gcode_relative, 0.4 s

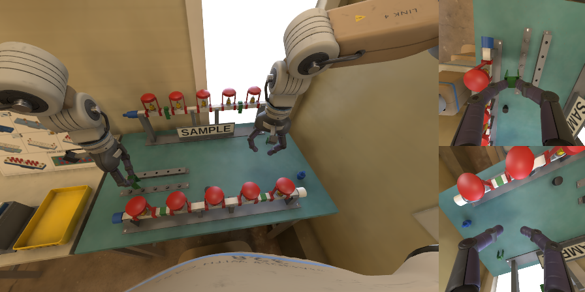R 380 -200 212, -1 0 -100, 44 90 0, 30, tips 0 -23 146, 0 23 146. L 359 225 186, 0 1 -100, 99 15 0, 10, tips 0 13 146, 0 -14 146. Base. Camera 97 -11 585, 65 -10 -75, -15 -99 0

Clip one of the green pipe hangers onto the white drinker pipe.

T1 G91 G1 X0.2 Y-1.4 Z-0.3 A0.0 B0.0 C0.0 S29.6
T2 G91 G1 X-47.8 Y-67.0 Z-0.2 A0.3 B-0.2 C-6.2 S0.0
